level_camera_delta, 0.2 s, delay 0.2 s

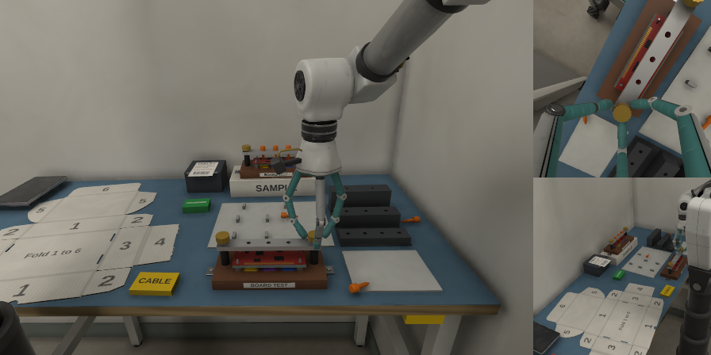R 83 352 495, 0 100 0, 3 0 100, 33, tips 0 -23 200, 20 11 199, -20 12 199. Base. Camera 435, -2 41 91, 100 4 0

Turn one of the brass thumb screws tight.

R500500500500500500475t500513497i485491496m515491496 B500500500
